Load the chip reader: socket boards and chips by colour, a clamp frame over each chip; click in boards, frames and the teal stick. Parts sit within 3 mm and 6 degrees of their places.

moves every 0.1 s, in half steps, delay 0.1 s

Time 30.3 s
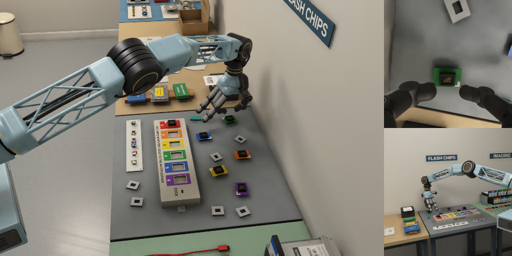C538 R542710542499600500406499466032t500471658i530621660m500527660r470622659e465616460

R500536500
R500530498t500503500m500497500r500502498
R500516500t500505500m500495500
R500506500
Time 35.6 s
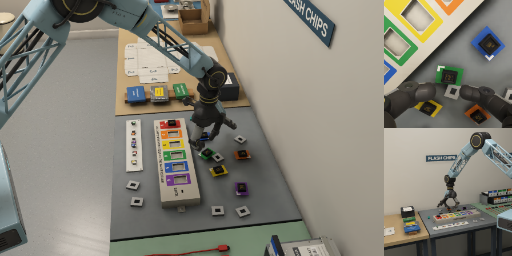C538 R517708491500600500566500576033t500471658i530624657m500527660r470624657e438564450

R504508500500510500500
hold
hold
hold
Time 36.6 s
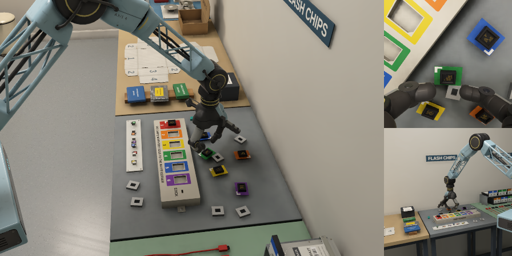C538 R518710491500600500571500570033t500471658i530624657m500527660r470624657e439566452

R500514502
R500528504
R500536502
R500532500t500503500m500498500
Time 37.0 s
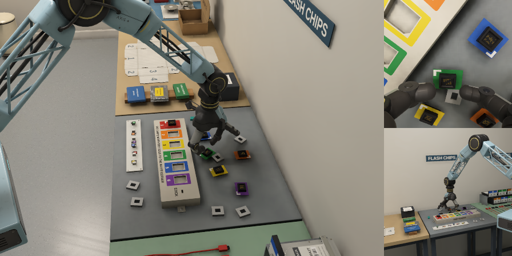C538 R518714492500600500571500570033t500471658i530624657m500527660r470624657e440568453

R500522498t500506500m500495500
R500512500
Rm500495500
R500502500t500503500m500495500
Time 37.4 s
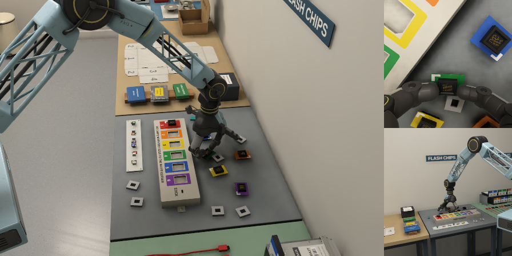C538 R518717492500600500571500570023t500476658i530624657m500522660r470624657e441570454

Rm500495500
Rt500499499i500500501m500498499
Rt500500499i500496504m500496498r500497503
Ri500493506r500494505
R500496500t500503499i500493506m500496498r500492506
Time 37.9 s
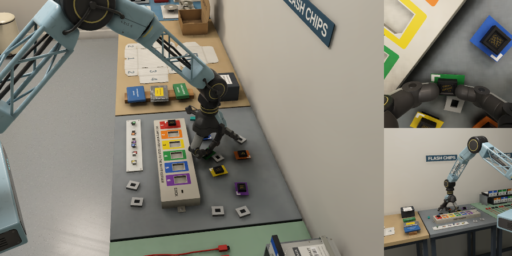C538 R518718492500600500571500570022t500475658i530621660m500520660r470622660e442570454

R498478500i500492506m500496499r500493506
R494458498500504500500i500492506r500492506
R471442489500518500500i500492505r500493505
R447440482500536500500i500493504r500497502
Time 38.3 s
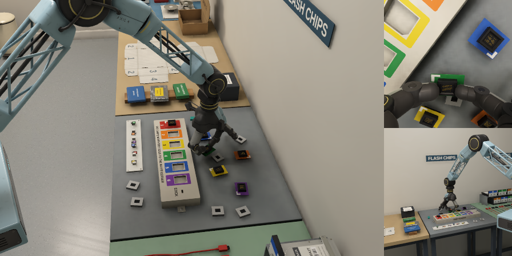C538 R515711491500600500575500567022t500475658i530612667m500520660r470612667e437565452

R427452477500550500500i500494504r500497502
R419472474500556500500
R419494474500556502500
R425502477498550502500
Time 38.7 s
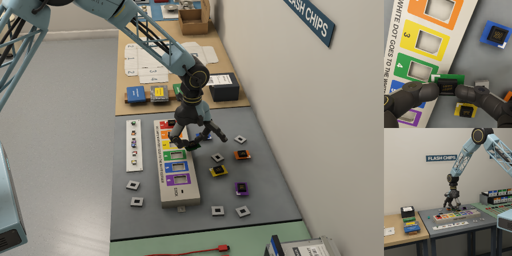C538 R500704486501600500594499534022t500475658i530606671m500520660r470610669e424554451

R443510483498538502500
R461514488498526500500
R482512493500514500500
hold
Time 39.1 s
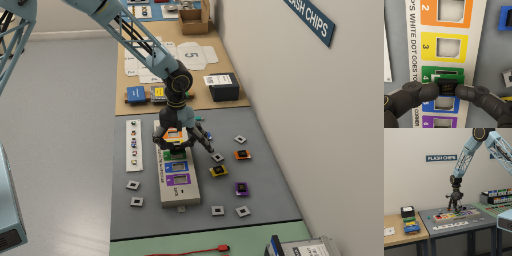C538 R491706483501600500599499514022t500475658i530606671m500520660r470609669e418552453

hold
hold
R500504502496500500500
R500508502
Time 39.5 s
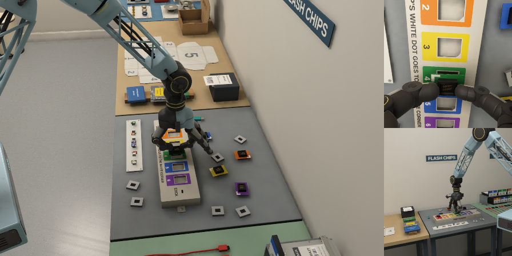C538 R491707483500600499599500513022t500475658i530606671m500520660r470609669e419552453

R500510504496500500500
R500508502t500502499i500499500m500497498r500499500
R500508500t500501500i500499500m500499500
R500508500t500499500i500501500m500501500r500501500
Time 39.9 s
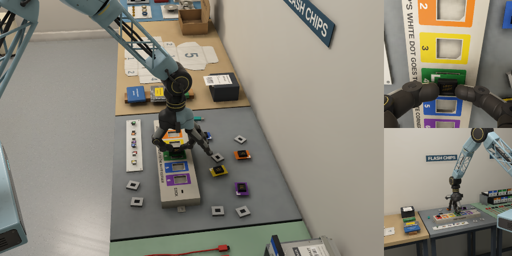C538 R491709484500600497599500513022t500475658i530605671m500520660r470608669e419554455

Ri500501500
Rt500498500m500502500
Rt500498500
Rt500496500i500502499m500504500r500502498
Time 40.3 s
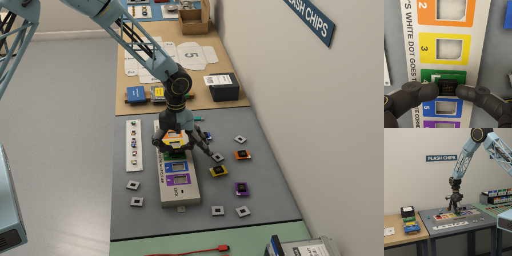C538 R491709484500600497599500513025t500474658i530606671m500522660r470610669e419554456

R500500498t500494500i500510493m500507500r500508494
R500502498502500500500t500496500i500512491r500510492
R502510498504500500500i500511491r500509493
R502516498504498502500i500510492
